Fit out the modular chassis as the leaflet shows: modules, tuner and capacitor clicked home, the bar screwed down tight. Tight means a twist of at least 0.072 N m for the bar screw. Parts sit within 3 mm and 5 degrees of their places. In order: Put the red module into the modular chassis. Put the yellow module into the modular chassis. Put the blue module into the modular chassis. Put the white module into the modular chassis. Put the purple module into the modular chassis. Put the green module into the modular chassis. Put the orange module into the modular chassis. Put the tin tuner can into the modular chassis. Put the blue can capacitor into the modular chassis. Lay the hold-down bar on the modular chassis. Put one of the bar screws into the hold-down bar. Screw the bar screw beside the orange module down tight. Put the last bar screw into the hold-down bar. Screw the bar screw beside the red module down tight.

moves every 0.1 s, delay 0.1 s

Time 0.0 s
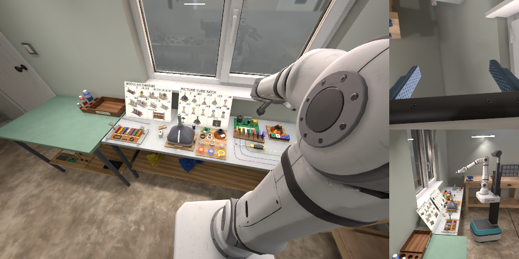C546 R609578366588538528471498596110e535515268

hold
B500500502
B500500509
B500500519
B500500532
R499500500 B500500544
B500500557
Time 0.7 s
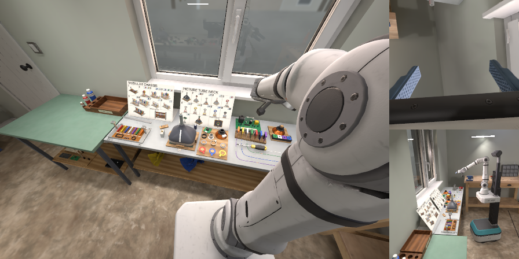C546 R609578366588538528471498596110e535515268

R499500501 B500500568
B500500578
R499500501 B501501589
B501501600
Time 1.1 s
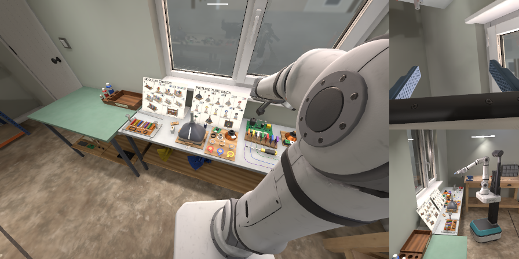C546 R608578366588538527471498596110e535515268

B502501609
R499500500500499500500 B501501615
B500501620
B501503622
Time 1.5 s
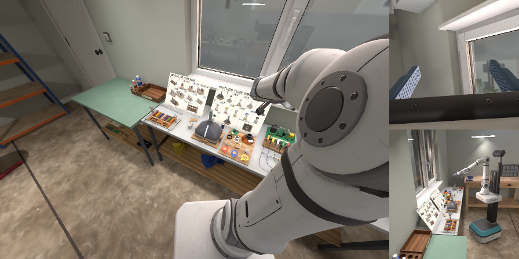C546 R608578366588538528471497596110e534515268

R498500502 B500502625
R501500500 B499502628
B501505627
B502505622
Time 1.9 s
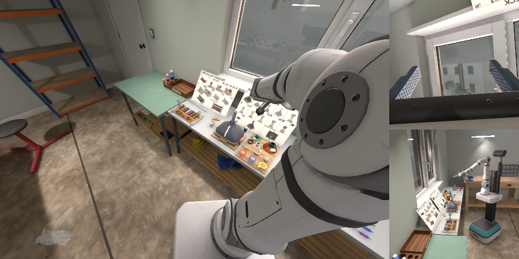C546 R608578367588538528470497595110e533515269

B499501609
B500504603
B502508590
R494501505 B499502577
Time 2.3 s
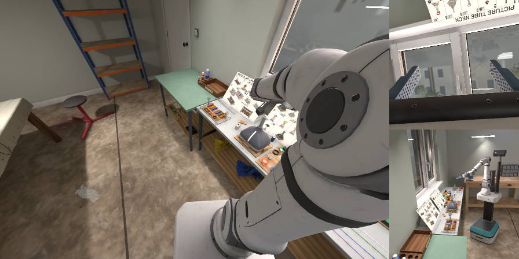C546 R608577367588538528470498595110e536515268

B499503575
B500507564
R493501506 B498504554
B497504547
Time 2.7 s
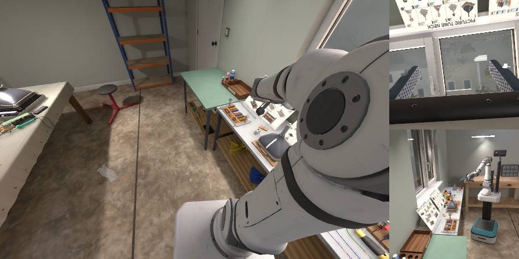C546 R608577366588538528470498595110e537515266

R504500497 B498506536
B497505527
R502500499500501500500 B498505519
B504506512
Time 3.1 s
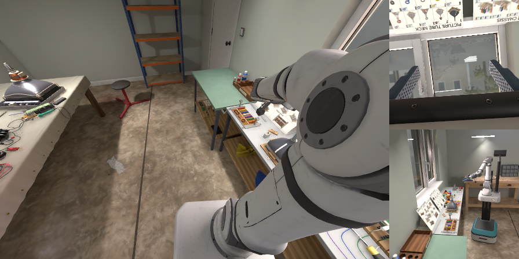C546 R608578366588538528471498596110e535515268

R499500501 B512506507
B522505500
B531504494
B540503488
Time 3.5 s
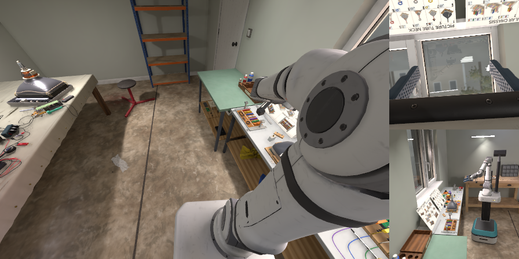C546 R609577366588538528471497596110e535515270

B546503487
B550502487
B552502487
B554501487
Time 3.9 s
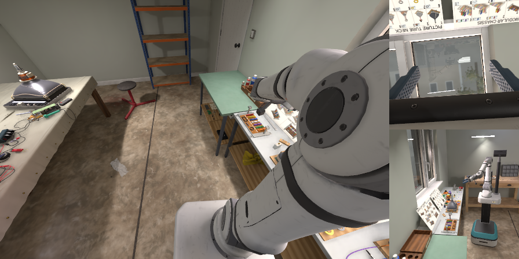C546 R609578366588538528471498596110e535515271

B553501487
B550500487
B545500487
B539499487
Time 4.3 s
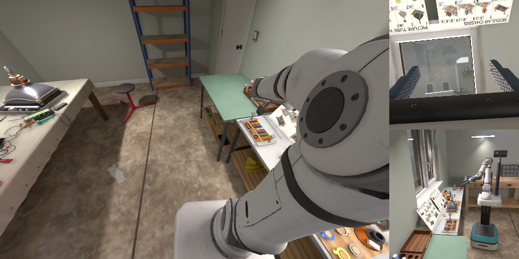C546 R609578366588538527471498596110e535515270

B531499487
B523499487
B513499487
hold
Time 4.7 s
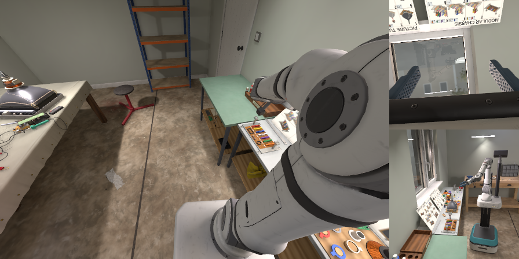C546 R609578366588538527471498596110e535515268

hold
hold
hold
hold
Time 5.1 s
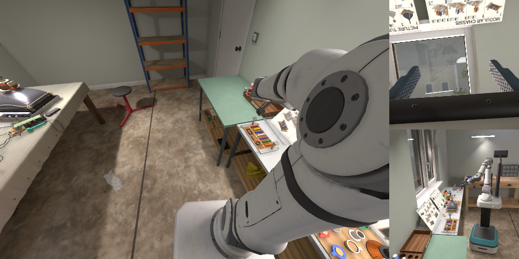C546 R609578366588538528471498596110e535515268

hold
hold
hold
hold
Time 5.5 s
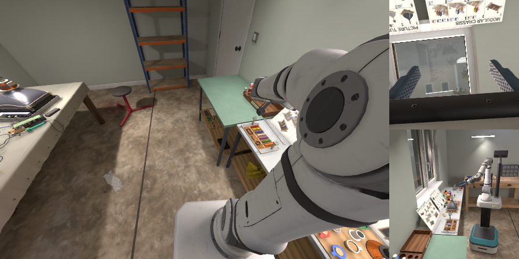C546 R609578366588538528471498596110e535515268

B500500498
B501500493
B502500485
B503500475
R501500500 B503500465
